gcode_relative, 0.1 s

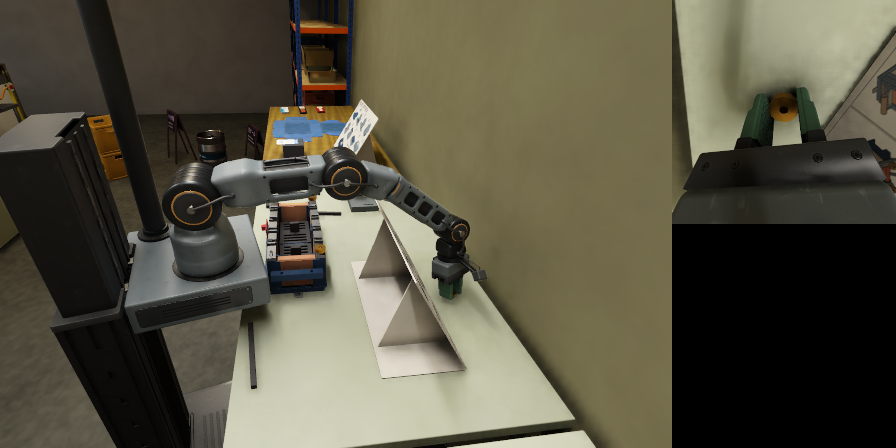R 668 -134 20, 6 -19 -98, -96 -30 0, 29. Base. Camera 97 -736 682, 31 80 -51, 94 -35 2

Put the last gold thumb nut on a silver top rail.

G91 G1 X-0.2 Y0.0 Z15.9 A0.0 B0.0 C0.0 S0.0
